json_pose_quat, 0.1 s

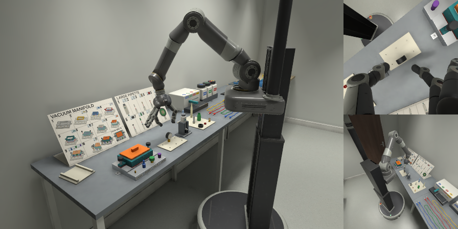R 508 32 946, -22 10 -97, 87 48 -15, 57, tips 0 -42 176, 30 123 158, 0 39 178, -30 125 157. Base. Camera 171 1300 1467, 22 -91 -34, -97 -23 -1
{"arm": {"position": [0.508, 0.032, 0.946], "rotation": [0.119, -0.512, -0.851, 0.015], "gripper": 0.057, "thumb": [0.000, -0.042, 0.176], "index": [0.030, 0.123, 0.158], "middle": [0.000, 0.039, 0.178], "ring": [-0.030, 0.125, 0.157]}, "base": [0.000, 0.000, 0.000]}

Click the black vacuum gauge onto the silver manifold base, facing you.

{"arm": {"position": [0.504, 0.032, 0.932], "rotation": [0.147, -0.378, -0.914, -0.006], "gripper": 0.058, "index": [0.030, 0.125, 0.157], "ring": [-0.030, 0.124, 0.157]}}
